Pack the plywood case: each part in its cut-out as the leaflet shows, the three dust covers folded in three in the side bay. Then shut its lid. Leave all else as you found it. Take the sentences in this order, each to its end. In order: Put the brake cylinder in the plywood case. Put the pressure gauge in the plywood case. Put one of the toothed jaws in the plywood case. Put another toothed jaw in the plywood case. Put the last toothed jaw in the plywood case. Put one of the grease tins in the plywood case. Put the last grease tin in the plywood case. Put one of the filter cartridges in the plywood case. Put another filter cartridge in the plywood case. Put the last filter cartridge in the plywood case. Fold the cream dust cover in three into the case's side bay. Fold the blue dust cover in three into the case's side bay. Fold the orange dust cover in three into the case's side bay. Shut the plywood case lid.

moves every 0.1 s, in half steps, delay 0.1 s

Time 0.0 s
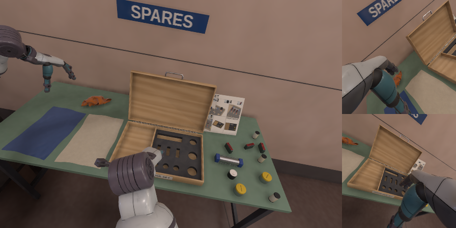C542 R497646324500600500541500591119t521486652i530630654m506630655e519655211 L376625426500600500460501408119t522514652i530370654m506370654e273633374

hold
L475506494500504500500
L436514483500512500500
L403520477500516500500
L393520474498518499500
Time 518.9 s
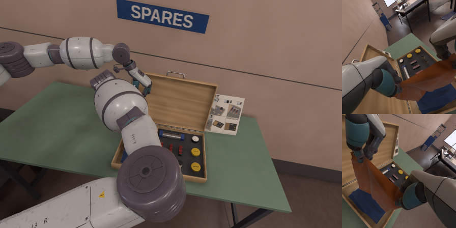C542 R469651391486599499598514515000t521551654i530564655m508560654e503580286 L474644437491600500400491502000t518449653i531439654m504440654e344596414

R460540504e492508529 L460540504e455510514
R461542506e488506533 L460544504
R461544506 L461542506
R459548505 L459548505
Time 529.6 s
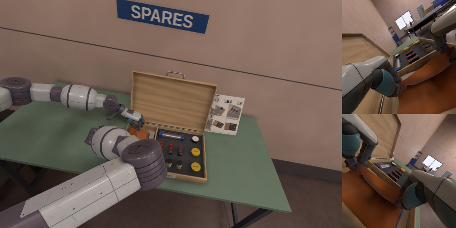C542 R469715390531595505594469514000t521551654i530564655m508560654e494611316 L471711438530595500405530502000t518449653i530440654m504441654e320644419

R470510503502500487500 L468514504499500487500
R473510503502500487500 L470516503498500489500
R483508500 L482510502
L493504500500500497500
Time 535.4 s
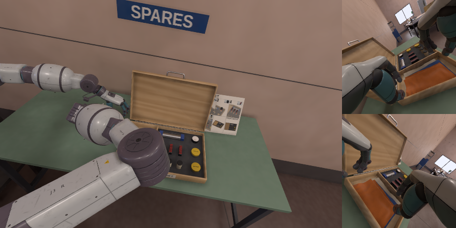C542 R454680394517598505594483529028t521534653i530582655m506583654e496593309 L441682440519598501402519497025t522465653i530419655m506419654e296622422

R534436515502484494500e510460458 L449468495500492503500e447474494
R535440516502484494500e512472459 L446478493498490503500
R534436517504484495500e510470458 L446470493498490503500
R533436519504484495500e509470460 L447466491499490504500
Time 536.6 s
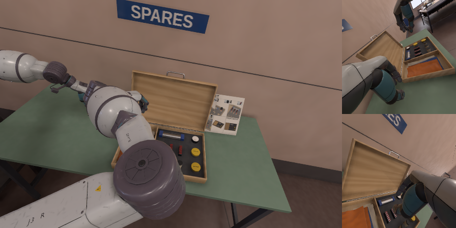C542 R476643408523596518575471559028t521533653i530583655m506583654e502576285 L405665433511599504405512471025t522465653i530419655m506419654e261607413

R533464529504486498500 L448476483498486506500
R533468529502484497500 L448478483496486505500
R534470532502484497500e503496485 L447480481496484505500
R533470533504486498500 L446478479498484506500
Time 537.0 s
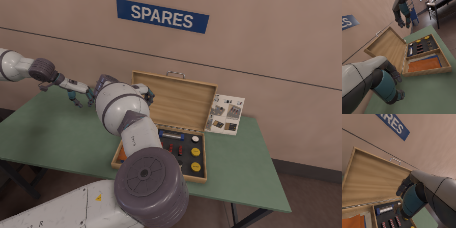C542 R483637414523595521569469565028t521533653i530583655m506583654e503577282 L396660429508600503408509462025t522465653i530419655m506419654e254606410

R531468535504486498500 L449478475498484506500
R533472536504486498500 L449480475498484506500
R535472540504486498500e500500500 L450480476498484506500
R534474542504486498500e499502504 L449482475496482505500
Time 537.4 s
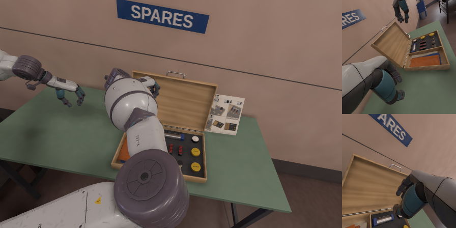C542 R489631422522594525562467571028t521533653i530583655m506583654e503577281 L384656424504600503413505451025t522465653i530419655m506419654e245606405

R532472545504486498500e497502510 L450482474496482505500
R533474546504486498500e497504515 L448482473496482505500
R534472549504486498500e495502516 L453484473496484505500
R535476550504486498500e495504521 L470492483496490505500
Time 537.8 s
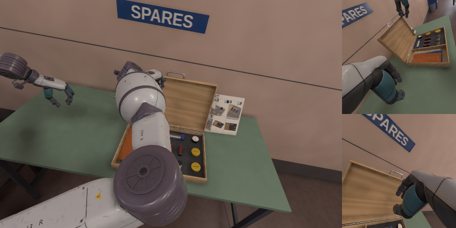C542 R496625432521594529553465577028t521533653i530583655m506583654e503577283 L373652418502600501420502440025t522465653i530419655m506419654e237605400

R534476552504486501500e494504523
R535480555504486501500e492506529
R535482557504486498500e491510533 L502500501
R534480559504488498500e487508538
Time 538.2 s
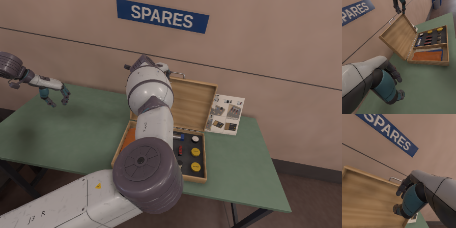C542 R503621443518593532545463581028t521533653i530583655m506583654e501577288 L371652417500600500422500437025t522465653i530419655m506419654e235605399

R533480561504488498500e484508545
R533482561504488498500e483512547
R533486563503486500500e481518550 L500502500
R534488566503486500500e478524558
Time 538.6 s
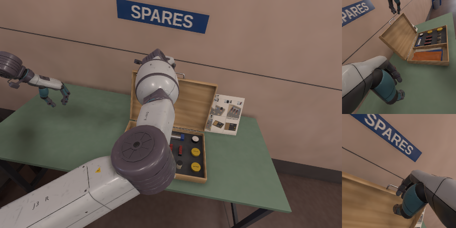C542 R510616456516592535537462585028t521533653i530583655m506583654e497579298 L371651417500600500422500437025t522465653i530419655m506419654e235605399

R535492567503488500500e473526562
R534492569504488498500e468532571
R533492571504488498500e460538582
R531494569503488500500e450542587
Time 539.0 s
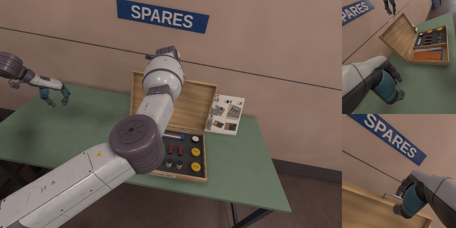C542 R518614472512592538527460588028t521533653i530583655m506583654e489586316 L371651417500600500422500437025t522465653i530419655m506419654e235605399

R529500565503490500500
R519500546503494500500
hold
R500498503
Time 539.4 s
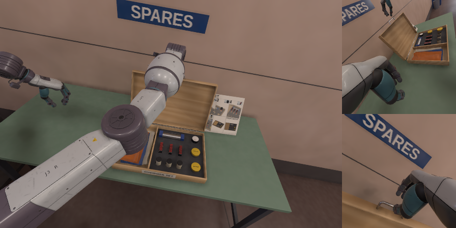C542 R522614481509592539523460589028t521533653i530583655m506583654e480593329 L371652417500600500422500437025t522465653i530419655m506419654e235605399

R500498497
hold
R501510506
R501520508
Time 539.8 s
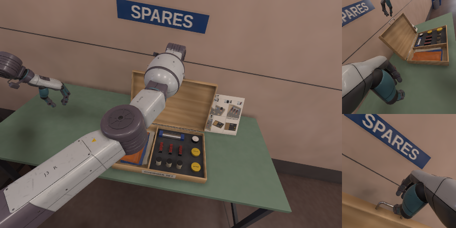C542 R522614481510591539523459588028t521533653i530583655m506583654e479593329 L371651417500600500422500437025t522465653i530419655m506419654e235605398

R503528510
R504526508
R503524507
R503522507501500498500
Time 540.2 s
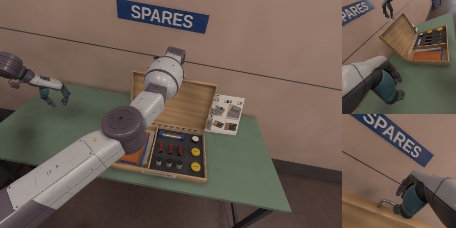C542 R523620483510591539523459588028t521533653i530583655m506583654e478596331 L371652417500600500422500437025t522465653i530419655m506419654e235605399

R501524508
R503526510
R503526510
R501524508
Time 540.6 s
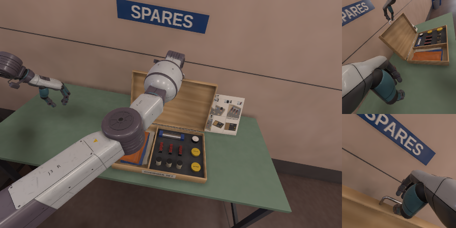C542 R523625485510591540523459588028t521533653i530583655m506583654e477600333 L371652417500600500422500437025t522465653i530419655m506419654e235605399

R501516506
hold
hold
hold
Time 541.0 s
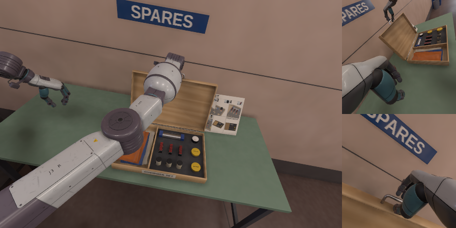C542 R523627485510591540523459588027t522535653i530583655m506583654e477601334 L371651417500600500422500437025t522465653i530419655m506419654e235605399

Rt500500501i500499500m500499500
Rt500504500i500495500m500495500
Rt500504500
Rt500505500i500495500m500495500
Rt500504500i500495500m500495500
Rt500504500i500495500m500495500
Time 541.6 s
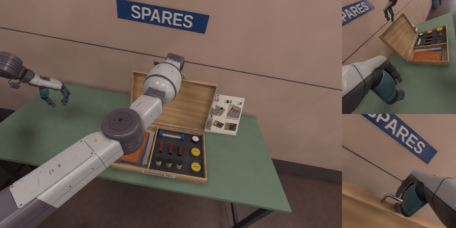C542 R524627486510591540523459588017t522540653i530577655m506577655e477601334 L371652417500600500422500437025t522465653i530419655m506419654e235605399

Rt500504500i500494500m500495500
Rt499504500i500494500m500495500
Rt499504500i500494500m500495500
Rt500499500i500494500m500500499
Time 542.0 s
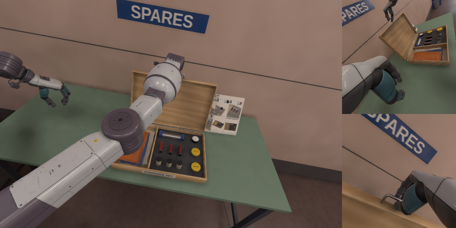C542 R523627485510591540523459588008t522543653i530571655m506572655e477601334 L371651417500600500422500437025t522465653i530419655m506419654e235605399

Rt500503499i500498499m500498499
Rt501510497i500495498m500496498
Rt502517495i499492496m500494498
Rt502518494i499491496m501494497
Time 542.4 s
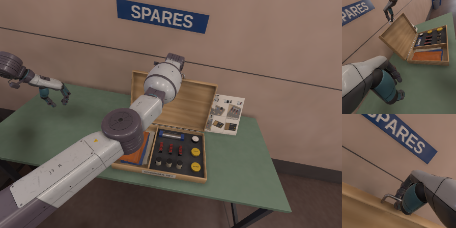C542 R524627486510591540523459588003t521545653i530567654m506571655e477601334 L371652417500600500422500437025t522465653i530419655m506419654e235605399

Ri499491496m501493497
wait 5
R500490497
hold
hold
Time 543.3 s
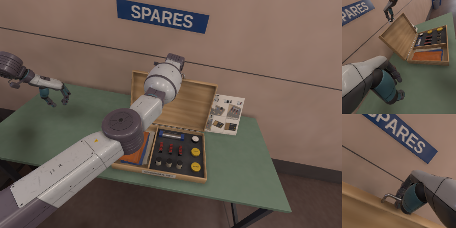C542 R524627486510591540523459588001t521546653i529565654m506570654e477601334 L371652417500600500422500437025t522465653i530419655m506419654e235605399

R500490497
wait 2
R499486487
R498484476503500500500
R496480465506500499500e551478440
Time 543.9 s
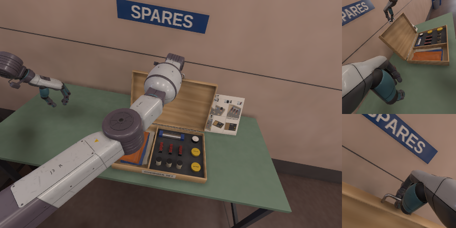C542 R523627485510591540523459588001t521546653i529565653m506569654e480600330 L371652417500600500422500437025t522465653i530419655m506419654e235605398

R494480456506500499500e551470436
R495478449506498499500
R494478444506498499500
R492480435507498500500
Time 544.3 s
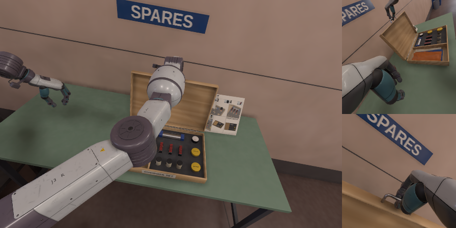C542 R523625478511590543522456587001t521546653i529565653m506569654e488596320 L371651417500600500422500437025t522465653i530419655m506419654e235605398

R491480427507498500500
R489476416508498499500e550476403
R488480410508498499500e546478395
R487486405511498498500e546490392
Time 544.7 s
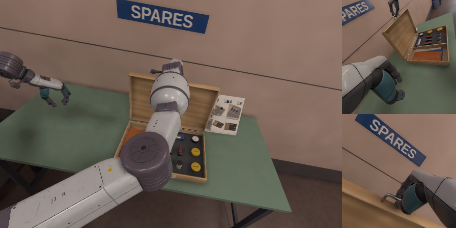C542 R521623464512587548520451585001t522546653i529565653m506569654e499592302 L371652417500600500422500437025t522465653i530419655m506419654e235605398

R487490402511496498500t502518494i500493498
R488496397510496500500
R487502395510496500500
R486506393511498498500
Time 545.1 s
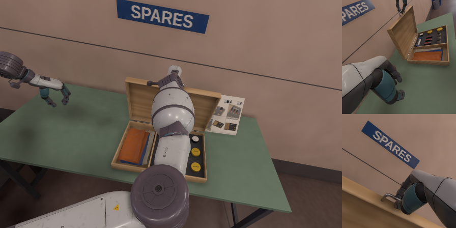C542 R519622445513582555518443581001t522545653i529565654m506568654e509594279 L371652417500600500422500437025t522465653i530419655m506419654e235605398

R484512395511498498500e524544392
R485516398511496498500e517544394
R485520401511496498500e512548395
R487524405512496501500t501519493i500494497m500497498e506550403
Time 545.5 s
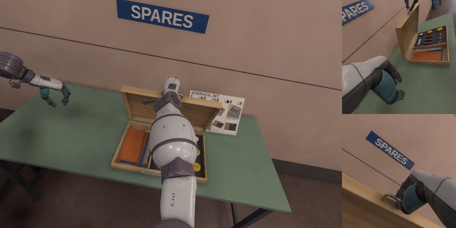C542 R517627423514577563515436575001t522545653i529564654m506568654e515608251 L371652417500600500422500437025t522465653i530419655m506419654e235605398

R487526409512496501500e501550407
R487530412511498498500e496548410
R486534413510498497500e492546413
R486538416511496498500e487546412
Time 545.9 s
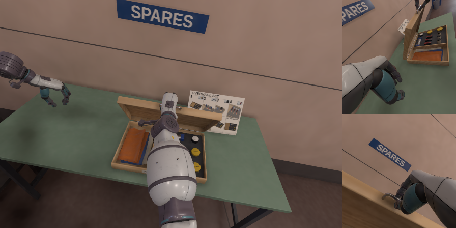C542 R515634407514572568514430570001t522545653i529565653m506568653e515617237 L371652417500600500422500437025t522465653i530419655m506419654e235605398

R488544417511496498500e484540419
R489546420511498498500e482526423
R489546426510498500500e481518427
R489546433510498500500e481512437
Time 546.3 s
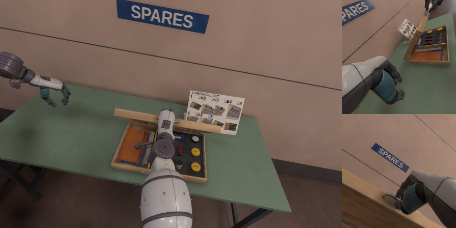C542 R514645392514566574511425565001t522545653i529565654m506568653e513625220 L371652417500600500422500437025t522465653i530419655m506419654e235605398

R490546439508498499500e483508446
R492546443508498499500e483508456
R491552444508498499500e483510456
R494556444508498499500e484506461
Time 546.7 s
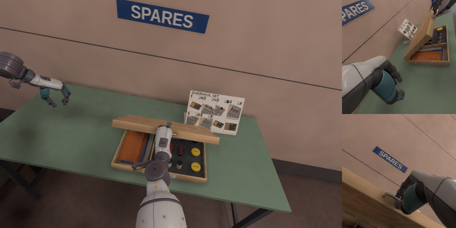C542 R512656381513561578510421560001t522545653i529566654m506568653e509628209 L371652417500600500422500437025t522465653i530419655m506419654e235605399

R493562445510498500500e486504468
R493564448511498498500t500519493m500497499
R494566451511498498500
R494566454508498499500
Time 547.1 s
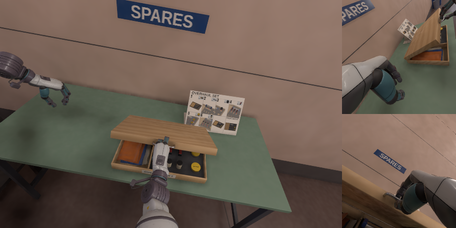C542 R511671370513554583508416553001t522545653i529566654m506568653e506631202 L371652417500600500422500437025t522465653i530419655m506419654e235605398

R495562459508498499500
R494558464508498499500
R495558469507498500500
R495556472507498500500
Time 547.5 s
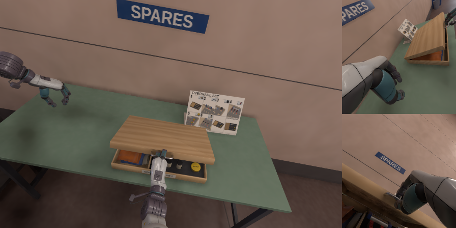C542 R510683364512549586507413549001t522546653i529566654m506568653e506633201 L371652417500600500422500437025t522465653i530419655m506419654e235605398

R497552473507498497500
R498552476507498497500
R498550479506498499500
R497546480506498499500
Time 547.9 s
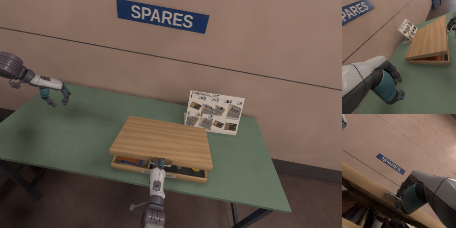C542 R510695360511544589505410544000t521546653i529566654m506568653e506638203 L371652417500600500422500437025t522465653i530419655m506419654e235605398

R497540483506500499500
R498534486504500501500e502514514
R498528486503500500500
R498524489503500500500
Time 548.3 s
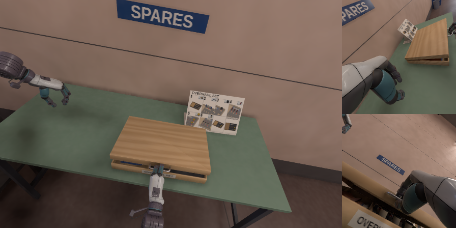C542 R509704358511541591505409541000t521547652i529566654m506568653e506643206 L371652417500600500422500437025t522465653i530419655m506419654e235605399

R498524489503500500500
R498520489
R500512490
R499502492
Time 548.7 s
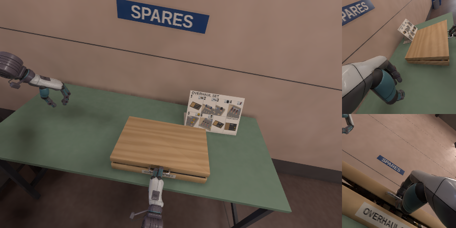C542 R509709358511539591505408539000t521548652i529566654m506568653e506646208 L371652417500600500422500437025t522465653i530419655m506419654e235605399

R499498492
hold
hold
R499502492503500500500
R499508492
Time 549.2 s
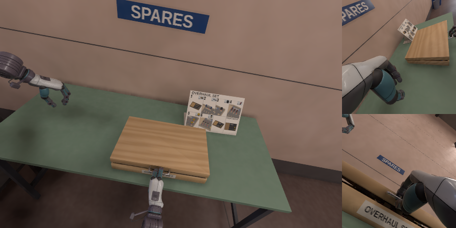C542 R509710358511539591505408539000t521548652i529566654m506568653e506646208 L371652417500600500422500437025t522465653i530419655m506419654e235605399

R500510490
R499508492
R499504492
hold
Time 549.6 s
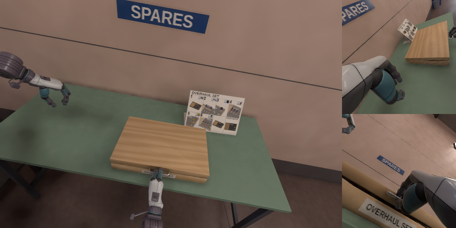C542 R509712358511538592505407538000t521548652i529566654m506568653e506648209 L371652417500600500422500437025t522465653i530419655m506419654e235605399

hold
R499500492
R499502492
R499504492500498500500
R500504490
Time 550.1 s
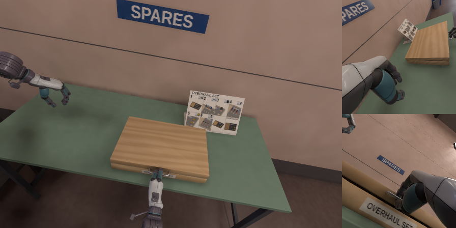C542 R509713357511538592505407538000t521548652i529566654m506568653e506648210 L371652417500600500422500437025t522465653i530419655m506419654e235605399

R499504492
R499504492
R500504490503500500500
R500504490
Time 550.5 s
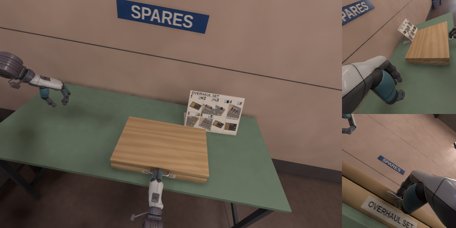C542 R509714357510538592504407538000t521548652i529566654m506568653e506649210 L371652417500600500422500437025t522465653i530419655m506419654e235605399

R499504492500500500500
R499504492
Ri500491497m500498500
hold
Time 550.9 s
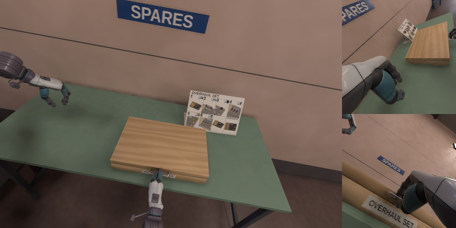C542 R509715357510537592504407537000t521550652i529567654m506568654e506650211 L371652417500600500422500437025t522465653i530419655m506419654e235605399

hold
hold
R500504493t500507498i500494498m500499499
Rt500499500i500499500m500501500
Ri500501500
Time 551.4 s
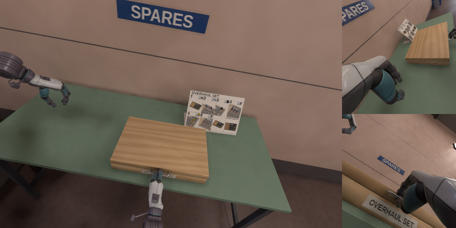C542 R509715357510537592504407537000t522550652i530568655m506569654e506650211 L371652417500600500422500437025t522465653i530419655m506419654e235605399

Rt500499500m500501500
R499504494t500499500i500500499m500501500
Rt500499500i500500499
Rt500495500i500504499m500504499
Rt500490501i499509499m500509499
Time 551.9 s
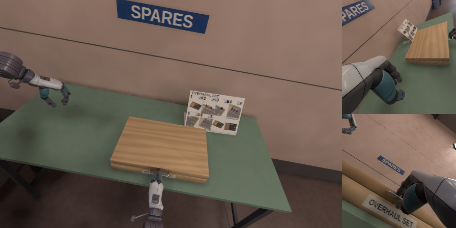C542 R510715357510537592504407537003t521548652i530571655m506571655e506650210 L371652417500600500422500437025t522465653i530419655m506419654e235605399

Rt500489501i499512499m500512499
Ri500508500m500508500
Ri500502501m500502501
Rm500498500
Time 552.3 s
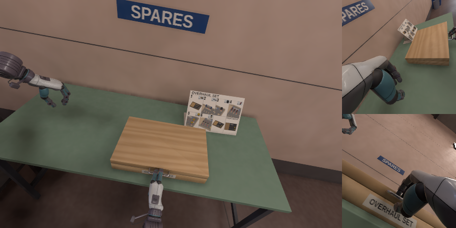C542 R509716356510537592504407537025t521537653i529583654m506583654e506650210 L371652417500600500422500437025t522465653i530419655m506419654e235605399

Rm500498500
Rt500499500
hold
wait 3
R499504502
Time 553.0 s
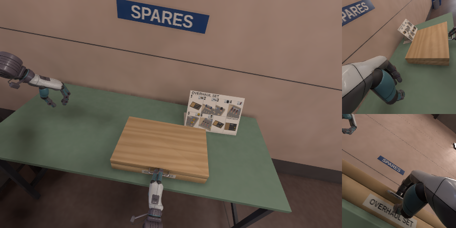C542 R509716356510537592504407537025t521535653i529581655m506581654e506650210 L371652417500600500422500437025t522465653i530419655m506419654e235605399

R499506502
hold
hold
hold
R498496486
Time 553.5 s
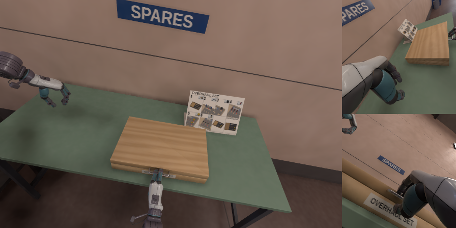C542 R509716357510537592504407537025t521535653i529581655m506581654e506650211 L371652417500600500422500437025t522465653i530419655m506419654e235605399

R497492473
R496490468
R496488468i501499500m500499500
R495486469
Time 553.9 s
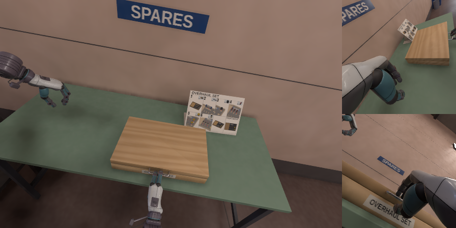C542 R509715351510537592504407537025t521535653i529581655m506581655e505646206 L371652417500600500422500437025t522465653i530419655m506419654e235605399

R498486472
R497492483
R499496494
hold
